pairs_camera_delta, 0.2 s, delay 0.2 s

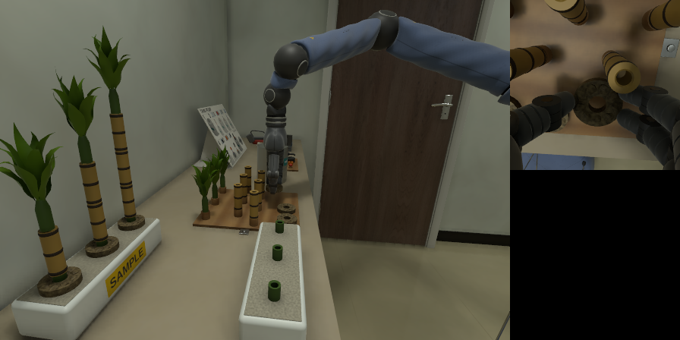R 58 42 813, -2 96 29, 12 -29 95, 44, tips 0 -32 176, 15 33 178, -15 35 178. Base. Camera 344, 1 -96 -29

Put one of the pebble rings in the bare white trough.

position x=+6 y=-6 z=-75 rotation rx=+0.2 ry=-2.6 rz=-1.0 grip=-15 thumb thumb_x=+0 thumb_y=+12 thumb_z=-3 index index_x=+0 index_y=-9 index_z=-2 middle middle_x=+0 middle_y=-10 middle_z=-2 | base forward=+0 left=+0 turn_left=+0.0
